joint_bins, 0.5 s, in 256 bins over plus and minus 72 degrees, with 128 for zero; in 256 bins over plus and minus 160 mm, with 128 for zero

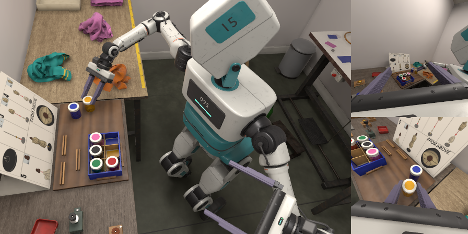R joints 100 107 -110 115 -83 39 -19, 443 -450 83, 66 25 -71, 36 -93 0, 48. L joints 18 54 42 113 -48 86 0, 352 295 424, 39 -92 -7, -83 -39 40, 128. Torso joints 307. Base. Camera 646 393 1042, -42 -45 -79, -81 57 10

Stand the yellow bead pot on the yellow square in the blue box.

138 129 145 133 130 153 139 87 128 128 128 128 128 128 128 255 128 128 128 128
